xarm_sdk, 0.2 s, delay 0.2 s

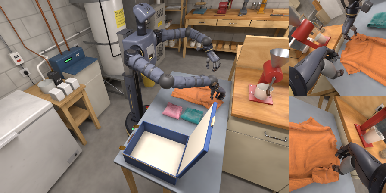R 666 -60 69, -3 -4 -100, 63 78 -5, 31, tips 15 24 124, 21 70 126, 4 69 126, -13 70 122, -28 72 109. L 584 144 192, 0 0 -100, -82 57 0, 39, tips 15 -20 124, 21 -74 125, 4 -74 125, -13 -75 122, -27 -77 109. Base. Camera 637 -1046 854, -39 66 -64, 89 45 -9
right.set_servo_cartesian([666.4, -60.5, 68.7, -177.3, 0.3, 141.2])
right.set_gripper_position(271)
right.move_thumb(14.9, 23.9, 124.5)
right.move_index(21.5, 69.6, 125.8)
right.move_middle(4.0, 69.4, 125.6)
right.move_ring(-12.7, 69.9, 121.6)
right.move_little(-27.5, 72.1, 109.4)
left.set_servo_cartesian([583.8, 144.3, 191.9, -179.9, 0.0, -125.1])
left.set_gripper_position(347)
left.move_thumb(15.1, -19.7, 124.3)
left.move_index(21.1, -73.8, 125.5)
left.move_middle(4.0, -74.0, 125.3)
left.move_ring(-12.8, -74.7, 121.7)
left.move_little(-27.3, -76.6, 109.2)
base.move(0.0, 0.0, 0.0)

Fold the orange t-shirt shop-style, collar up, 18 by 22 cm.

right.set_servo_cartesian([642.4, -73.7, 71.1, -176.9, 0.0, 155.2])
right.set_gripper_position(320)
right.move_thumb(14.9, 21.8, 124.5)
right.move_index(21.5, 71.8, 125.8)
right.move_middle(4.0, 73.0, 125.6)
right.move_ring(-12.7, 72.1, 121.6)
right.move_little(-27.6, 74.2, 109.4)
left.set_servo_cartesian([583.7, 144.2, 191.9, -179.8, 0.1, -125.1])
left.set_gripper_position(349)
left.move_thumb(15.0, -19.5, 124.3)
left.move_index(21.0, -73.4, 125.4)
left.move_middle(4.0, -74.1, 125.3)
left.move_ring(-12.8, -74.8, 121.7)
left.move_little(-27.5, -76.5, 109.2)
